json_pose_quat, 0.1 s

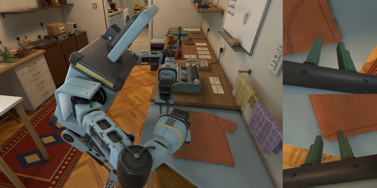R 468 -185 779, 1 0 -100, 100 0 1, 30. L 386 92 779, 0 0 -100, -100 1 0, 30. Base. Camera 424 -732 1459, -18 82 -55, 98 19 -4
{"right": {"position": [0.468, -0.185, 0.779], "rotation": [0.002, 0.708, 0.706, 0.002], "gripper": 0.030}, "left": {"position": [0.386, 0.092, 0.779], "rotation": [0.002, 0.704, -0.710, 0.001], "gripper": 0.030}, "base": [0.000, 0.000, 0.000]}

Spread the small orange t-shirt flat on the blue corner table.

{"right": {"position": [0.466, -0.184, 0.772]}, "left": {"position": [0.386, 0.091, 0.772]}}
